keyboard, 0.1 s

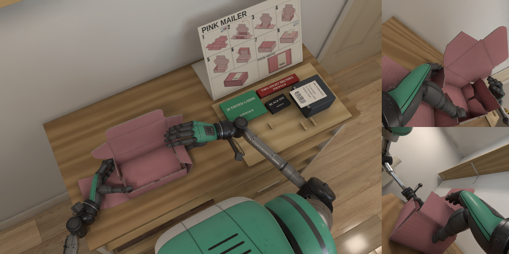R -33 1102 476, -86 47 -18, -44 -88 -20, 96, tips 15 -12 123, 21 103 125, 4 104 125, -12 104 122, -28 103 103. L -215 1152 397, 89 10 45, 46 -7 -88, 96, tips 31 18 119, 22 -114 120, 4 -113 122, -13 -114 117, -26 -104 102. Base. Camera 2004, 1 90 44, 100 -1 0

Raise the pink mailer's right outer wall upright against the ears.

R> a1 f1 s1 thumb 0 3 1 index 0 -1 0 ring 0 -3 0 little 0 -2 1
